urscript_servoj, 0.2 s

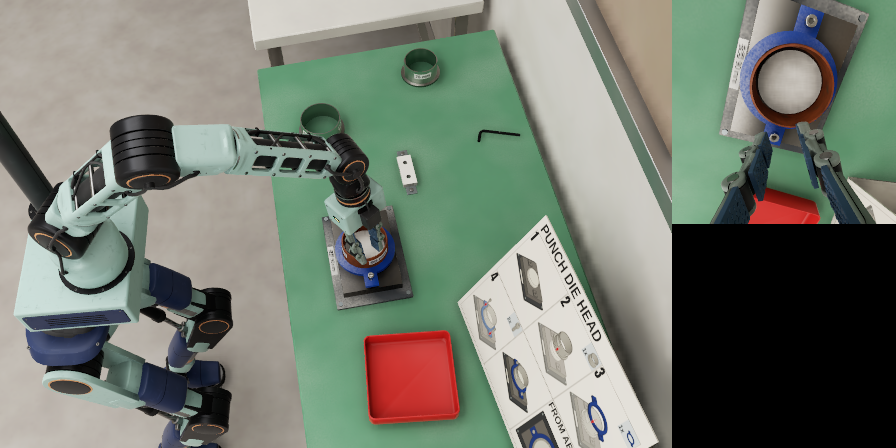R joints 24 37 36 100 -33 49 80, 560 4 118, 10 -6 -99, 79 61 4, 31. Torso joints 340. Base. Camera 561 -768 1446, -4 53 -85, 100 -5 -8
servoj([0.4220, 0.6416, 0.6242, 1.7396, -0.5813, 0.8480, 1.3890])
rq_move(198)
set_torso([0.340])
set_base([0.000, 0.000, 0.0000])

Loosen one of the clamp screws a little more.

servoj([0.4466, 0.6761, 0.6187, 1.6773, -0.5209, 0.9061, 1.3934])
rq_move(216)
